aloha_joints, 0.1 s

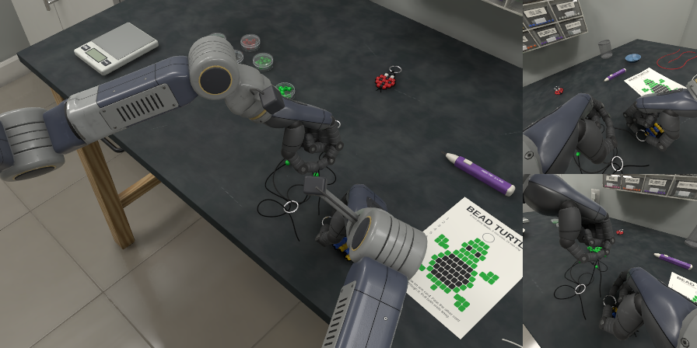R joints 29 30 -50 83 45 -60 14, 540 -29 22, -13 49 -86, 97 26 0, 11, tips 18 29 107, 18 64 108, 6 45 66, -10 42 59, -22 40 54. L joints 26 45 -58 82 46 -63 27, 573 22 81, -10 -41 -91, -97 25 0, 0, tips 18 -38 106, 20 -48 107, 7 -45 63, -10 -43 56, -22 -42 51. Torso joints 514. Camera 130 -332 711, 45 49 -75, 71 -70 -4
[0.461, 0.794, -1.007, 1.428, 0.803, -1.098, 0.477, 0.00, 0.018, -0.038, 0.106, 0.020, -0.048, 0.107, 0.007, -0.045, 0.063, -0.010, -0.043, 0.056, -0.022, -0.042, 0.051, 0.504, 0.515, -0.879, 1.440, 0.782, -1.045, 0.236, 0.11, 0.018, 0.029, 0.107, 0.018, 0.064, 0.108, 0.006, 0.045, 0.066, -0.010, 0.042, 0.059, -0.022, 0.040, 0.054, 0.514]

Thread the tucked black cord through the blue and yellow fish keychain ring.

[0.461, 0.794, -1.007, 1.427, 0.804, -1.098, 0.477, 0.00, 0.018, -0.043, 0.104, 0.021, -0.043, 0.103, 0.007, -0.044, 0.063, -0.010, -0.042, 0.056, -0.021, -0.041, 0.051, 0.501, 0.489, -0.889, 1.490, 0.744, -1.061, 0.275, 0.07, 0.017, 0.030, 0.105, 0.019, 0.059, 0.106, 0.006, 0.045, 0.066, -0.010, 0.042, 0.059, -0.021, 0.040, 0.054, 0.514]
